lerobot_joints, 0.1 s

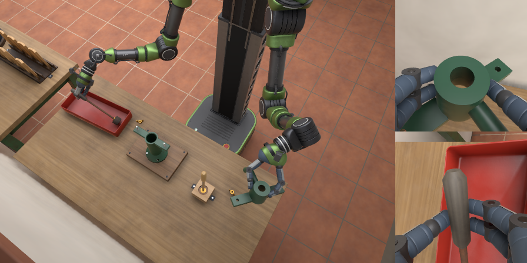R joints 40 11 95 -135 54 -70, 594 -548 950, 46 -26 -85, -88 -27 -39, 13, tips 0 -17 145, 12 12 146, -12 13 145. L joints 37 22 119 64 -91 69, 634 442 1236, 91 16 -38, 18 -98 0, 48, tips 0 33 144, 12 -32 146, -12 -33 147. Torso joints 672. Base. Camera 930 396 2101, -37 -25 -89, -54 84 -1
{"right_j1.pos": 39.9, "right_j2.pos": 11.4, "right_j3.pos": 94.7, "right_j4.pos": -135.5, "right_j5.pos": 54.2, "right_j6.pos": -69.9, "right_grip.pos": 10, "right_thumb_x.pos": 0.0, "right_thumb_y.pos": -17.2, "right_thumb_z.pos": 144.6, "right_index_x.pos": 11.5, "right_index_y.pos": 12.4, "right_index_z.pos": 145.7, "right_middle_x.pos": -11.5, "right_middle_y.pos": 13.1, "right_middle_z.pos": 145.5, "left_j1.pos": 37.2, "left_j2.pos": 22.0, "left_j3.pos": 119.0, "left_j4.pos": 63.6, "left_j5.pos": -90.7, "left_j6.pos": 68.6, "left_grip.pos": 38, "left_thumb_x.pos": 0.0, "left_thumb_y.pos": 33.2, "left_thumb_z.pos": 144.5, "left_index_x.pos": 11.5, "left_index_y.pos": -31.6, "left_index_z.pos": 146.0, "left_middle_x.pos": -11.5, "left_middle_y.pos": -32.9, "left_middle_z.pos": 146.7, "t1.pos": 671.6, "forward.pos": 0.0, "left.pos": 0.0, "turn_left.pos": 0.0}

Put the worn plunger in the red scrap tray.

{"right_j1.pos": 39.0, "right_j2.pos": 16.9, "right_j3.pos": 87.7, "right_j4.pos": -144.1, "right_j5.pos": 58.9, "right_j6.pos": -58.9, "right_grip.pos": 0, "right_thumb_x.pos": 0.0, "right_thumb_y.pos": 10.3, "right_thumb_z.pos": 131.1, "right_index_x.pos": 11.5, "right_index_y.pos": -9.5, "right_index_z.pos": 134.8, "right_middle_x.pos": -11.5, "right_middle_y.pos": -14.4, "right_middle_z.pos": 129.9, "left_j1.pos": 37.3, "left_j2.pos": 22.0, "left_j3.pos": 119.3, "left_j4.pos": 63.7, "left_j5.pos": -90.8, "left_j6.pos": 69.0, "left_grip.pos": 27, "left_thumb_x.pos": 0.0, "left_thumb_y.pos": 2.2, "left_thumb_z.pos": 134.5, "left_index_x.pos": 11.5, "left_index_y.pos": -6.2, "left_index_z.pos": 138.4, "left_middle_x.pos": -11.5, "left_middle_y.pos": -4.9, "left_middle_z.pos": 138.5, "t1.pos": 671.9, "forward.pos": 0.1, "left.pos": -0.1, "turn_left.pos": 0.0}
